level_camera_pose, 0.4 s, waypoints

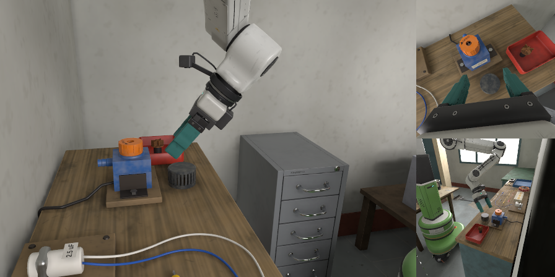R -54 227 640, -62 78 7, 9 -2 100, 76. Camera 1100, 1 32 95, 100 -2 0
R487557410438578507509498600076

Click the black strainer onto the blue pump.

R491563411427567508511500599076
